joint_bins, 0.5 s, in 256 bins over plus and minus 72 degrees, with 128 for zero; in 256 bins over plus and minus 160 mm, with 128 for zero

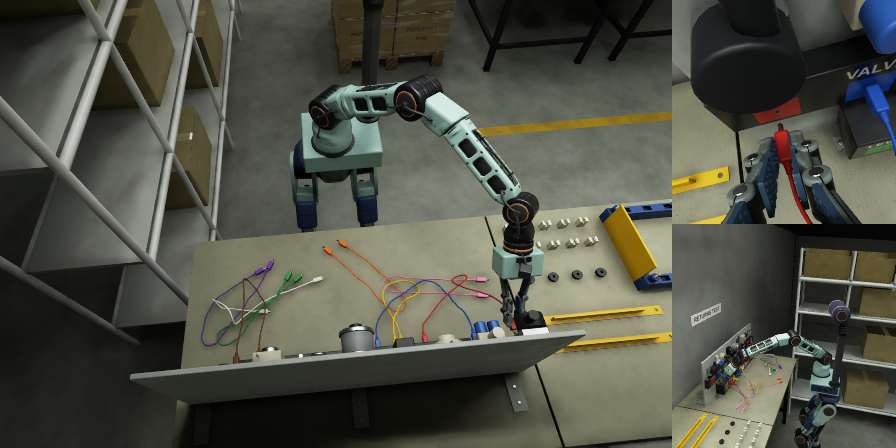R joints -44 50 -12 61 -23 40 52, 709 391 198, 63 1 -78, 0 -100 0, 13. Torso joints 376. Base. Camera 993 -42 1164, -53 2 -85, 9 100 -3

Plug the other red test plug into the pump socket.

133 137 131 111 131 134 122 0 128 128 128 128
